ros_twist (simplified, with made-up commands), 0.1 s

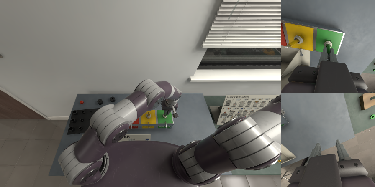R 178 -439 984, 1 -1 -100, -28 -96 0, 52. L 390 -180 970, -1 1 -100, 0 -100 -1, 10. Base. Head 0 55. Camera 13 -3 1734, 57 0 -82, 0 -100 0

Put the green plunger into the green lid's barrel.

right_twist: {linear: {x: 0.000, y: 0.000, z: 0.000}, angular: {x: 0.00, y: 0.00, z: 0.00}}
right_gripper: {position: 0.052}
left_twist: {linear: {x: 0.000, y: 0.000, z: -0.021}, angular: {x: 0.00, y: 0.00, z: 0.00}}
left_gripper: {position: 0.007}
cmd_vel: {linear: {x: 0.000, y: 0.000}, angular: {z: 0.00}}
head: {pan: 0.00, tilt: 0.00}
